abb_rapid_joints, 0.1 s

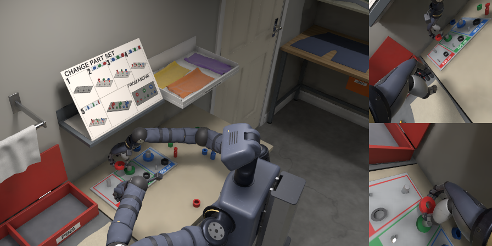R joints 72 22 -65 74 50 -69 31, 691 -81 88, -1 0 -100, 96 28 0, 43, tips 15 16 124, 24 75 125, 6 74 125, -10 43 56, -22 42 51. L joints 117 57 -107 130 76 -61 54, 460 150 189, 0 0 -100, -91 42 0, 21, tips 16 -29 124, 21 -65 125, 4 -64 125, -13 -65 122, -27 -67 109. Torso joints 619. Base. Camera -209 986 1431, 36 -70 -62, -87 -49 4
T_ROB_R: MoveAbsJ [71.8,22.0,-65.4,73.6,50.4,-69.1,31.2], vmax, fine, tool0;
T_ROB_R: g_MoveTo 43.1;
T_ROB_R: Set_thumb [14.9,16.2,124.2];
T_ROB_R: Set_index [23.9,74.8,125.1];
T_ROB_R: Set_middle [6.2,73.9,124.9];
T_ROB_R: Set_ring [-10.1,43.0,56.0];
T_ROB_R: Set_little [-21.8,41.5,50.8];
T_ROB_L: MoveAbsJ [116.7,57.1,-106.7,129.8,75.7,-61.0,53.6], vmax, fine, tool0;
T_ROB_L: g_MoveTo 20.6;
T_ROB_L: Set_thumb [15.5,-28.9,124.3];
T_ROB_L: Set_index [21.0,-64.8,125.3];
T_ROB_L: Set_middle [3.8,-64.3,125.1];
T_ROB_L: Set_ring [-12.9,-65.3,121.9];
T_ROB_L: Set_little [-27.3,-66.9,109.2];
Set_torso [619.0];
Set_base [0.0,0.0,0.0];

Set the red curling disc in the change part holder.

T_ROB_R: MoveAbsJ [72.7,16.3,-65.8,69.1,51.1,-67.5,26.8], vmax, fine, tool0;
T_ROB_R: g_MoveTo 28.7;
T_ROB_R: Set_thumb [18.0,48.5,116.0];
T_ROB_R: Set_index [22.0,57.6,121.1];
T_ROB_R: Set_middle [5.4,58.0,119.8];
T_ROB_R: Set_ring [-10.2,43.3,55.8];
T_ROB_R: Set_little [-21.4,41.5,50.7];
T_ROB_L: MoveAbsJ [116.7,57.2,-106.7,129.8,75.7,-61.0,53.6], vmax, fine, tool0;
T_ROB_L: g_MoveTo 20.7;
T_ROB_L: Set_thumb [15.5,-29.0,124.3];
T_ROB_L: Set_middle [3.8,-65.1,124.9];
T_ROB_L: Set_little [-27.6,-67.5,108.7];
